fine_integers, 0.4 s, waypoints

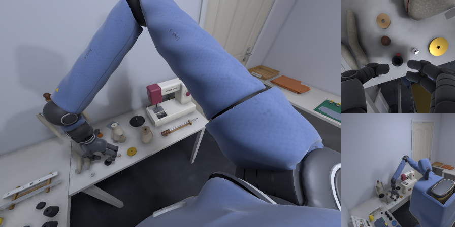R 541 151 820, 0 0 -100, -36 -93 0, 38, tips 0 -31 159, 15 30 160, -15 30 160. Base. Camera 129 -40 1431, 64 -33 -70, -46 -89 0
54116,15073,82018,-30857,5821,-43,3807,0,-3098,15881,1517,2959,15991,-1517,2959,15991,0,0,0

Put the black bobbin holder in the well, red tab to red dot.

54014,15303,77290,-30727,6624,-81,3755,0,-3089,15884,1517,2887,15987,-1517,2887,15988,1,-3,2
